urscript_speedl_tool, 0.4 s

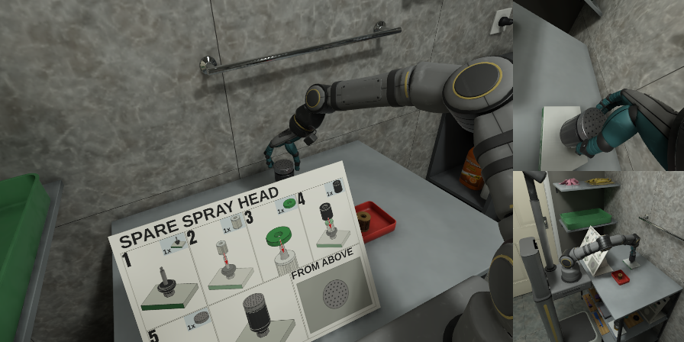R 27 445 688, 2 100 0, -92 2 40, 64, tips 13 1 105, 18 77 105, 3 77 106. Base. Camera 575, -6 55 83, 99 10 0

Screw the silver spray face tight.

speedl(in_tool([-0.001, 0.000, 0.000, -0.02, 0.00, -1.17]), a=5)
rq_move(53)
set_thumb([0.000, 0.000, 0.000])
set_index([0.000, 0.000, 0.000])
set_middle([0.000, 0.000, 0.000])
set_base([0.000, 0.000, 0.000])
